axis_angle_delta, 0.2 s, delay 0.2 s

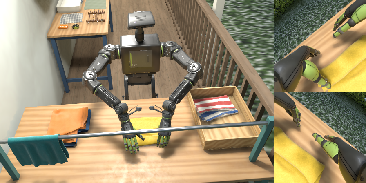R 621 -86 868, -9 13 -99, 98 19 -7, 38, tips 72 87 85, 25 134 107, 4 146 109, -17 142 101, -40 123 86. L 620 77 868, -10 -14 -99, -98 20 7, 96, tips 15 12 123, 21 -103 125, 4 -107 126, -12 -107 122, -27 -101 104. Base. Camera 1586 -81 2119, -75 2 -66, 6 100 -3

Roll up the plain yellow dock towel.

right position: 0.0 0.0 0.0; gripper: 9.6; thumb: -5.2 -9.7 3.9; index: -0.4 -2.8 1.7; middle: 0.0 -3.9 1.6; ring: 0.5 -3.5 2.1; little: 1.1 -1.5 1.4
left position: 0.0 0.0 0.0; thumb: 0.0 0.0 0.0; index: 0.0 -0.3 -0.1; middle: 0.0 0.0 0.0; ring: 0.0 0.0 0.0; little: -0.1 -0.3 -0.2
base: 0.0 0.0 0.0
